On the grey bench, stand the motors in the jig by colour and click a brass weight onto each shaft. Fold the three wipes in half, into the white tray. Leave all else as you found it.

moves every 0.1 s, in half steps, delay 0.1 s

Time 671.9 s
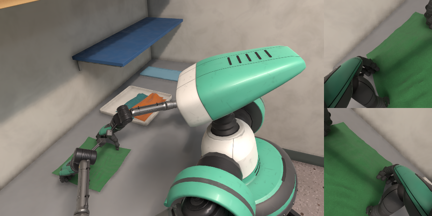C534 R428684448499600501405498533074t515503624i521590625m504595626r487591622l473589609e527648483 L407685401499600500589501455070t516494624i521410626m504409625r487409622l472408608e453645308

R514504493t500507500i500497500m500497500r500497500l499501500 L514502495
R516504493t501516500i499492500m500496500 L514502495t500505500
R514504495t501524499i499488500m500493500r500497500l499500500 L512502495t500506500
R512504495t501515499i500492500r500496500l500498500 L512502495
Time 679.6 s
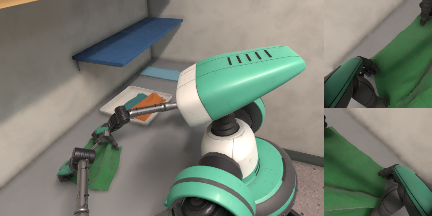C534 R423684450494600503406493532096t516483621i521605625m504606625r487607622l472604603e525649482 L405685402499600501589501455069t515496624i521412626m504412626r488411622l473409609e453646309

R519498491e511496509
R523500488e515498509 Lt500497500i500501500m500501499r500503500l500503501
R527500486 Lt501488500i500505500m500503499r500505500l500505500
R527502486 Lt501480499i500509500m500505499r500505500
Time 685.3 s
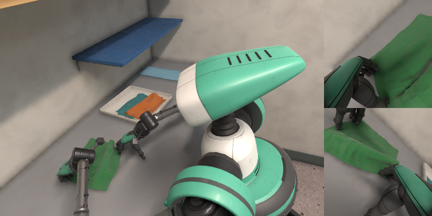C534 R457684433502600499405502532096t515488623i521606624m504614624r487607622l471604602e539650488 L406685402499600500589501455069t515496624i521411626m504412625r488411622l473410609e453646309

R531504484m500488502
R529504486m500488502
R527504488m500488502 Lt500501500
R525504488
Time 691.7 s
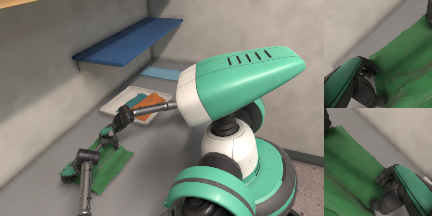C534 R429684448499600501405499532047t515517624i521581626m504577625r488579622l472581609e528649483 L410685401499600501589501455057t515489624i521417625m504416626r488417621l472415609e454647307

Rt500489500i500505500m500511501 Lt501505500
Rt500493500i500498500
Ri500495500m500509501
Rt500509500i500498500m500500501r500496500l500496500
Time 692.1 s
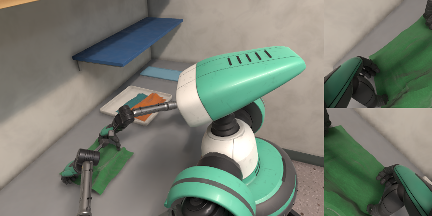C534 R430684448499600501405499532062t515506624i521584625m504582625r488583622l472585609e528649483 L410685401499600500589501455056t515489624i521417625m504418625r488417621l472416609e454647307

Rr500497500 Lt501508500i500497500m500497500r500497500l500497501
Rt500506500m500501500r500500499l500499500 L498502500t501509500
Rt500496500i500504500m500506500r500507500l501505500 Lt501511499i500496500m500495500r500496500l500496500
Rt500492500m500507500r500509500l501506500 L496502502t501511499i500497500m500496500r500496500
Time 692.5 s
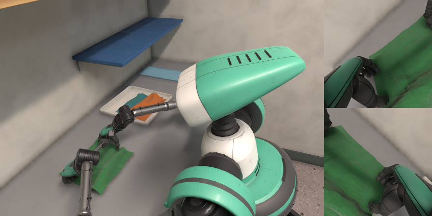C534 R429684448499600501405499532055t515513624i521585626m504582625r488582622l472584609e528649483 L409685401499600500589501455064t515494624i521414625m504415625r487414621l472412610e454647307

R498502502t500493500i500502500m500506501r500505500l500506500 L494502502t501510499i500496500m500495500r500496500l500496499e498492502
Rt500488500i500505500m500510501r500506500l500507499 L492500503t500510499i500495500m500494500r500496500l500496498
R498502502t500492500i500502500m500508501r500502500l500503499 L494500502t500510499i500495500m500493500r500495500l500495498
Rt500494500i500505500m500512500r500505500l500504498 L494500502t500503500m500493501l500497499
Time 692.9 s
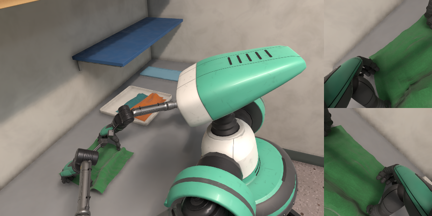C534 R429684448499600501405499532071t515502624i521590626m504587625r488590622l473591609e528649483 L408685401499600500589501455080t516504623i521409625m504410625r487409621l473409609e453646307

R496504502t500498500m500511500 L494502502t500498501m500494501r500498500
R496506502m500511500 Lt499494501
R498506502500500500500m500509500 L498506502
R498508500t500501500m500509500 Lt500496500
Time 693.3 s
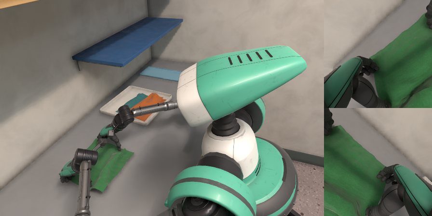C534 R429684448499600501405498532077t515500624i521592626m504593625r488593622l473591609e528649483 L408685401499600501589501455080t515502624i521407625m504407625r487407621l472406607e453646308

R498508500500500500500t500504500i500499500m500499500r500497500l499501500 Li500501500m500499500r500503500l500502501
R500508500t501523500i500489501m500490500r500494500l499498501 L500508500t501480501i500510501m500505500r500506500l500505502
R502508500t503544494i499478499m500484499 L502508500t502460497i500521500m500511500r500506500l500506502
R504508500t505560484i499470497m500479498r500496500 L504506500t504441486i499530496m501518498r500505500
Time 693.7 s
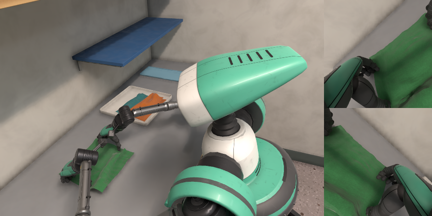C534 R430684448499600501405498532059t514511625i521583626m504587625r488588622l472589609e528649483 L409685401499600501589501455066t515495625i521417626m504410625r487412621l472410609e454646308

R502510500t506552481i500473494m500481497r500494500l500495500 L500508498t506441481i499528494m501518497r500505500l500505500
R502508500t503528486i500475493m500479497r500489500l500490500 L500508500t505462481i500524492m501521496r500510500l500509500
R508506497t501506497i500484495m500487499l500493500 L506504498t502488493i500512496m500517498l500505500
R510506495t498486507i500497499m500500501r500498500l500499500 L510502495t499510506i500499501m500504501r500503500
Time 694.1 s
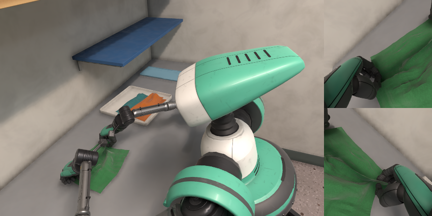C534 R430684448498600501405498532000t519556612i521566624m504567623r488578622l472580610e528649483 L408686401499600501589501455000t519445612i521438622m505433622r487421621l472419610e454646307

R510506495t497472512i500503501m500504502r500497500l500497500 L508502495t497528511i500492503m499494503r500503500l500503500
R508506497t496459512i500514502m500513502r500503500l500502500 L506502498500500500500t497540511i501481503m499485503r500497500l500498500
R506506498t498463507i500520502m500516502r500505500l500505499 L504504498t497536507i501477502m499483502r500495500l500496500
Rt499476502i500520501m501517501 Li501477501m500483502
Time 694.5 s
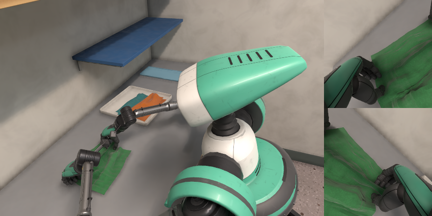C534 R431684447498600501405497532036t516526624i521576626m504577625r488580622l472582610e529649484 L410685400498600501589502455036t516475623i521424625m504423625r487420621l472417610e454646306

Rt499479500i501514499m501513500 Lt499519501i500484499m500488500
Rt499481500i501505499m501509500l500501500 Lt499519501i500496500m500492500
R504508498500500500500t499481500i500497500 Lt499520500i500504500m500494500
Rt500483500i500494501m500503501 Lt499520500i500507500m500499500
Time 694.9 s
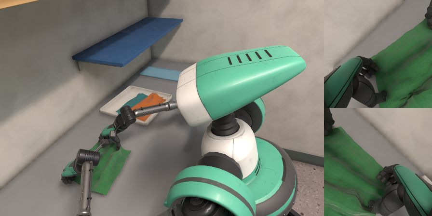C534 R431684447498600501405498532060t515513624i521588625m505588625r488583622l472586609e529649484 L409685401499600501589502455057t515484624i521412625m504411625r487417621l472415610e454646306

Rt500493500i500497500m499503500r500499500l500498500 Lt499518500i500505500m500505500
Rt501517499i500492500m499495500 Lt500496500i500504500m500502500r500501500
Rt503538492i499483498m500489499 Lt501475497i499511500m500505500
Rt506552482i499475496m500484498 Lt503459489i499519498m500509499l500501500
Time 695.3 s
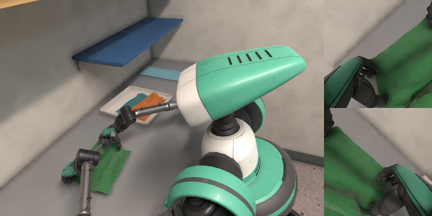C534 R432684447498600501405498532047t515520624i521577625m504586625r488582622l472584609e529649484 L410685400499600501589501455054t515485624i521420625m504413625r487417621l472415610e454646307

R498510502t505542484i499480495m500484497r500495500l500496500 Lt503463490m500510499r500503500l500503500
Rt501515495i500488497m500485498r500490500l500490500 Lt502483495m500512499r500508500l500508500
Rt499496505i500494499m500489500r500487500l500488500 Lt499505504i500502500r500511500l500510500
Rt498489507i500497500m500494501r500490500l500490500 Lt498511506i500499501r500510500l500509500
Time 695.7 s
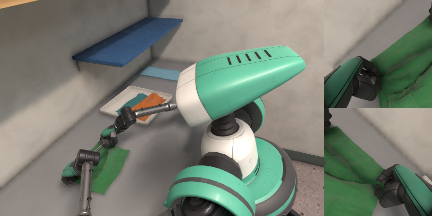C534 R431684447497600501405497532000t518554614i521565624m504569623r488573622l472575609e529650484 L410686401498600501589502455009t517453617i520436623m504421624r487424621l472423610e454646306

Rt498486508i500498501r500492500l500493500 Lt499511505m500506500r500507500l500507500
Rt498488506i500499501m500500501l500495500 Lt499522505i501492502m500505501r500498500l500499500
Rt499491504i500501501r500497500 Lt499525503i501484501m500499501r500491500l500491500
R502506500t499494502m500500501r500497500l500497500 Lt499525502i501478501m500494501r500487500l501490500
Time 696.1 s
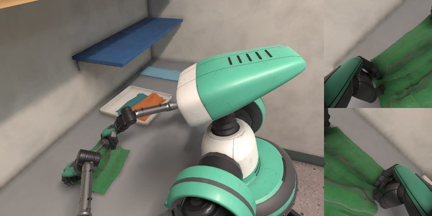C534 R431684447497600501405497532011t516540622i520564624m504568624r488566622l472567609e529650484 L410685401498600501589502455031t516471623i521428625m504423625r487426622l472424610e454646306

Lt499523501i500482500m501493501l501492499
Rt500495502i500502501 Lt500522501i500494500m501492501l500495499
Lt500520500i500503500r500498500
Rt500495502m500500501 Lt500518499m500496500l500498500
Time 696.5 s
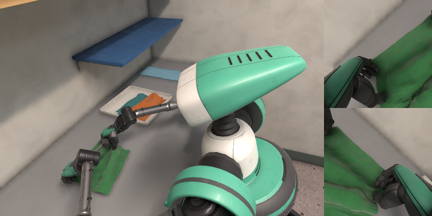C534 R431684447497600501405497532013t516538623i520564625m504568624r488563622l472565609e529649484 L410685401499600501589502455056t515486624i521414625m505416626r487417621l472416609e454646306

Rr500499500l500499500 Lt500516499
hold
Rm500499500l500499500
Rr500499500 Lt501509500m499498500
hold
Lt501508500m499499500
Lt501507500
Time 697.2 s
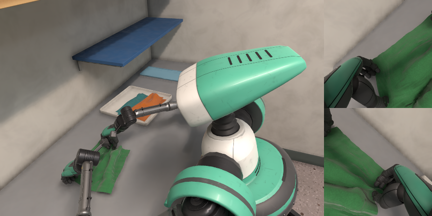C534 R431684447497600501405497532013t516538623i520564625m504568625r488562622l472564609e529649484 L410685401499600501589501455061t515492624i521417626m504415625r487417622l473415609e454646307

hold
Lm500501500
Rt499496501i500501500 Lt501506500
Rt500501500i500498500m500498500
Rt500506498i500496499m500497500 Lt501505500
Rt501509497i500494499m500496500 Lm501502500
Rt501507498i500495499r500499500l500499500 Lt501504500
Rt500501500i500499500 Lm501502499
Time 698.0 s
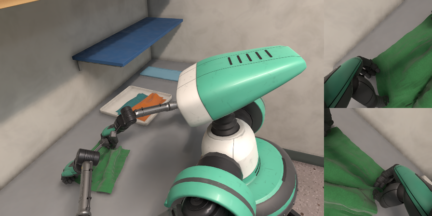C534 R431684447497600501405497532005t516544621i520560624m504567625r488562622l472564609e529649484 L410685401499600501589501455060t515492624i521417626m504416626r487417622l473415609e454646307

Rt499497501i500501500m500497500r500498500l500498500
Rt499495502 Lt501503500
Rt499495502i500502501
Rt499495501m500498500 Lt501503500m499499501
Rt500496501 Lt501502500
hold
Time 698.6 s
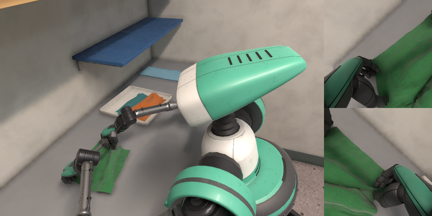C534 R431684447497600501405497532010t515539623i521562625m504567625r488560622l472562609e529649484 L410685400499600501589501455059t515491624i521417626m504417625r487417622l473415609e454646307

Rt500497501i500501500
Lt501502500
hold
Ri500501500 Lt501501500
hold
Rt500497501
Lt501500500
hold
hold
Lm501500500
hold
Lt501499501
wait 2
Lt501499500
Lm499500500
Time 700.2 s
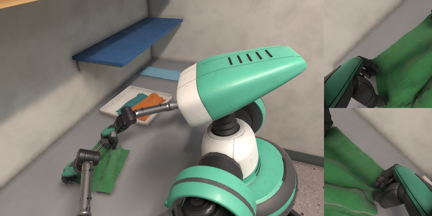C534 R431684447497600501405497532012t515538623i521563625m504567625r488560622l472562609e529649484 L410685400499600501589501455058t515490624i521417626m504417625r487417622l473415609e454646307

hold
Lt501498500
hold
hold
hold
Lt502498500
Lm500501500
hold
Lt502497500
hold
hold
hold
hold
hold
hold
Lt502496501
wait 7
Lt502496500
hold
Lt503496499
hold
hold
hold
hold
hold
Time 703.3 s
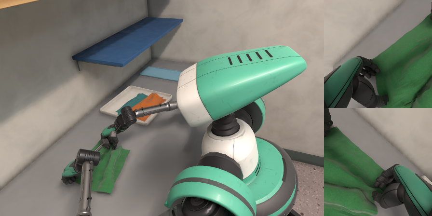C534 R431684447497600501405497532012t515538623i521563625m504568625r488560622l472562609e529649484 L410685400499600501589501455057t515489625i521417626m504417625r487417622l473415609e454646306

hold
Lm500499500
Lt502496501
hold
hold
Lt502496500
hold
hold
hold
Lm500501500
hold
hold
hold
hold
hold
hold
hold
hold
hold
hold
hold
Lm500500501
hold
hold
Lt502495500
hold
hold
hold
hold
hold
Lm500500499
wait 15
Lt502495501
hold
hold
hold
hold
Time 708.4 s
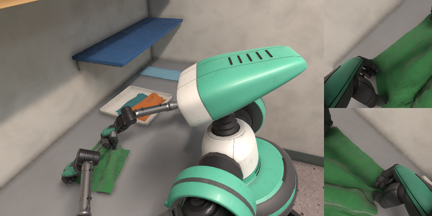C534 R431684447497600501405497532012t515538623i521563625m504568625r488560622l472562609e529649484 L410685400500600500589501455057t515489624i521417626m504417625r487417622l473415609e454646306

Lt502496500
hold
Lt502496499
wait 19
Lt502495501
hold
hold
hold
Lt502496500
hold
hold
hold
hold
hold
hold
Lt502496499
hold
hold
hold
Lm500500501
Li500501500
hold
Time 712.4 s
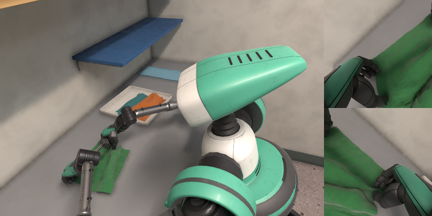C534 R431684447497600501405497532012t515538623i521563625m504568625r488560622l472562609e529649484 L410685400499600501589501455057t515489624i521417626m504417625r487417622l473415609e454646306

hold
hold
hold
Lt502495501
hold
Lm500499500
hold
hold
hold
Lt502496500
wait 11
Lt502496499
hold
hold
hold
hold
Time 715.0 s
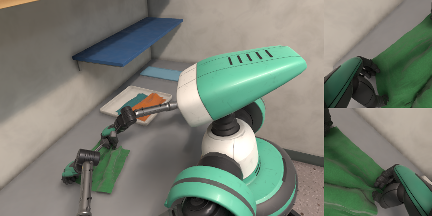C534 R431684447497600501405497532012t515538623i521563625m504568625r488560622l472562609e529649484 L410685400499600501589501455057t515489624i521418625m504417625r487417622l473415609e454646306

hold
Lt502496501
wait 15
Lm499499501
hold
hold
Lm500499500
hold
hold
hold
hold
hold
hold
hold
hold
hold
hold
hold
Lt502496499
hold
hold
hold
hold
Lm501499500
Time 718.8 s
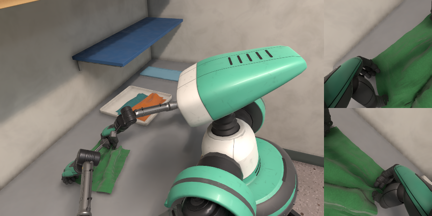C534 R431684447497600501405497532012t515538623i521563625m504568625r488560622l472562609e529649484 L410685400499600501589501455057t515489624i521418625m505417625r487417622l473415609e454646306

Lt502496501
hold
hold
hold
Lm499500500
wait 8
Lm500501501
hold
hold
hold
hold
hold
hold
hold
Lm500500499
hold
hold
hold
hold
hold
hold
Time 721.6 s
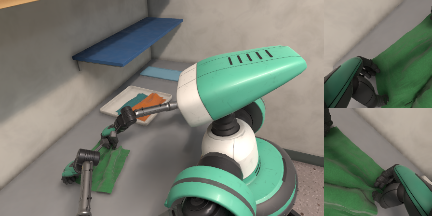C534 R431684447497600501405497532012t515538623i521563625m504568625r488560622l472562609e529649484 L410685400499600501589501455057t515489624i521418625m504417625r487417622l473415609e454646306

hold
hold
hold
hold
hold
hold
hold
hold
hold
hold
hold
hold
hold
hold
hold
hold
hold
hold
hold
hold
hold
hold
hold
hold
hold
hold
hold
hold
Lt502496499
hold
hold
hold
Lm500500501
Lt502496501i500499500
hold
hold
hold
hold
hold
hold
Lm500499500
hold
hold
hold
hold
hold
Lt501496500
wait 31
Lt502496500m500499499
hold
hold
Lm500500501
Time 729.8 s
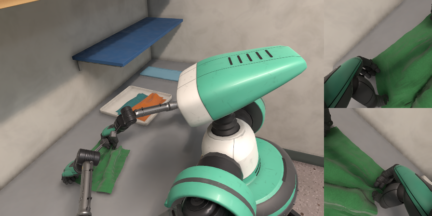C534 R431684447497600501405497532012t515538623i521563625m504568625r488560622l472562609e529649484 L410685400499600500589501455057t515489624i521417625m504416625r487417622l473415609e454646306

hold
hold
Lm500501500
hold
hold
hold
hold
Lt502497501
hold
hold
hold
hold
Lt502497500
hold
Lt502497499
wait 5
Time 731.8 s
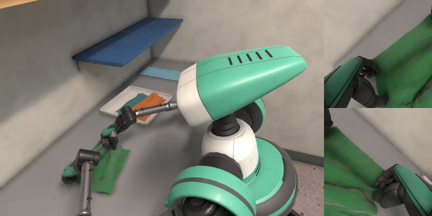C534 R431684447497600501405497532012t515538623i521563625m504568625r488560622l472562609e529649484 L410685400499600501589501455057t515489625i521417625m504417625r487417622l473415609e454646306

hold
hold
hold
hold
hold
Lt502496501
hold
hold
hold
hold
hold
hold
hold
hold
Lt501496500
hold
Lt501496499
hold
hold
hold
hold
hold
hold
Lt502496501
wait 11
Lt502496500
hold
hold
hold
hold
hold
hold
Lt502496499
hold
hold
hold
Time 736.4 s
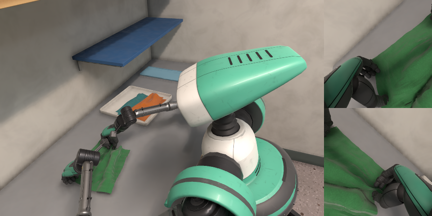C534 R431684447497600501405497532012t515538623i521563625m504568625r488560622l472562609e529649484 L410685400499600501589501455057t515489624i521417625m504417625r487417622l473415609e454646306

hold
hold
Lt502496501
Lm500500501
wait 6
Lm500499500
hold
hold
hold
L498508500
hold
L500506500
Lm500499499
Lt501496500
hold
Lm500501500
L498504500
Lm500501501
Lt501497500
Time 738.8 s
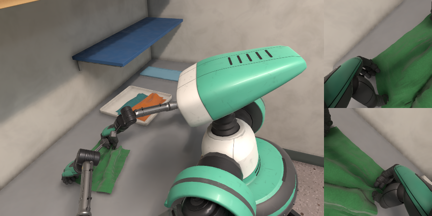C534 R431684447497600501405497532012t515538623i521563625m504567625r488560622l472562609e529649484 L410685400499600501589501455057t515489625i521417625m504417625r487417622l473415609e454646306

hold
hold
hold
hold
Lm500499500
L498502500
hold
hold
hold
Lt500498500
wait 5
L500500500
hold
Lt500498499
hold
hold
Lt499501500
Lt500502501
hold
hold
Lt500502500
hold
L500502502
hold
Lt500502500
L500502500
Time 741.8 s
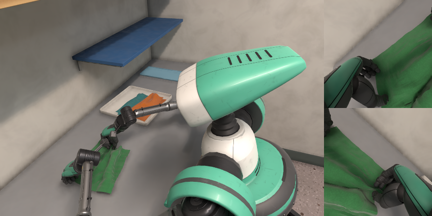C534 R431684447497600501405497532012t515538623i521563625m504567625r488560622l472562609e529649484 L410685400499600501589501455057t515489624i521417625m504417625r487417622l473415609e454646306

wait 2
L502500500502500504500t500504500i500499500m500499500r500498500l500498500
L502498500505500510500t500505500i500498500m500498500r500497500l500497500
L502498500505500512500t500508500i500496500m500496500r500496500l500498500
L500498502505500510500t500507500i500498500m500498500r500498500l500499500
L496500502t501511500i500495500m500495500r500495500l500496499
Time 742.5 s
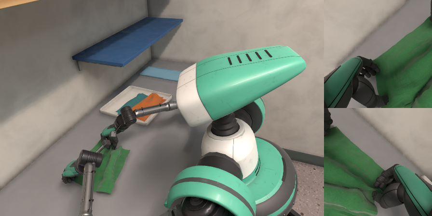C534 R431684447497600501405497532012t515538623i521563625m504567625r488560622l472562609e529649484 L410685400493600503589507455062t515491624i521414626m504414625r487413622l472412609e455647305

L492502503t501509500i500498500m500498500r500498500l500497500
L492502503t501514499i500494500m500493500r500494500l500494498
L494502502498500498500t500511499i500497500m500497500r500497500l500498499
L494504502498500496500t500513498i500495500m500495500r500495500l500496498
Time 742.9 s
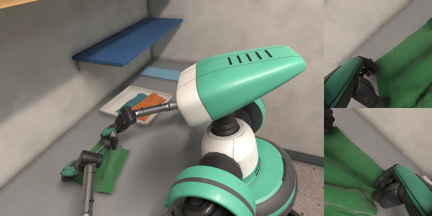C534 R431684447497600501405497532012t515538623i521563625m504567625r488560622l472562609e529649484 L408684401492600504589509455074t515498625i521409626m504409625r487409622l473408608e454646305

L492504505498500494500
L494504504497500492500
L496504502497500492500t500504499
L498502500498500494500t500501500
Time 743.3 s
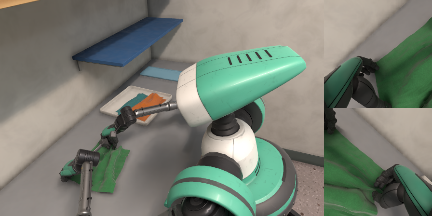C534 R431684447497600501405497532012t515538623i521563625m504567625r488560622l472562609e529649484 L407685401497600502589503455087t515508623i521406626m504406625r487405622l473408608e454646308

L498502500498500496500t500495501i500502500m500502500r500502500l499498499
Lt500485503i499504501r500505500l499501500
L502502500t501461500i499516500m500509499
L504502498t503443491i499527499m500515499r500504500
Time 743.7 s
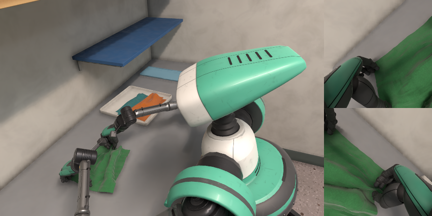C534 R431684447497600501405497532012t515538623i521563625m504567625r488560622l472562609e529649484 L407685401500600500589501455078t515501625i521409626m504406625r487408622l473411609e453646308

L504502498t504441484i499528496m500517498r500503500l499499500
L502504498t500516499i501490499m500498500r500501500l499497499
L504502500t498530505i501493500m500504501r500513500l500505500
L506500498t498537507i501484501m500498502r500507500l500503500
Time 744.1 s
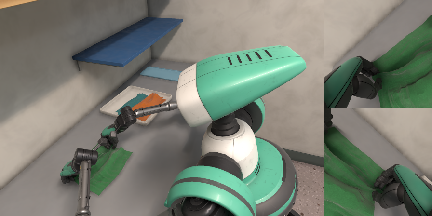C534 R431684447497600501405497532012t515538623i521563625m504567625r488560622l472562609e529649484 L408685401500600500589500455028t516466622i520427625m504418624r487412622l473411609e454646308

Lt499510501i501496501m500505501r500508500l500509500
L506502498t500511500i500494500m500496500r500496500l499496499
Lt500510500m500495500l499495498
Lt500510500
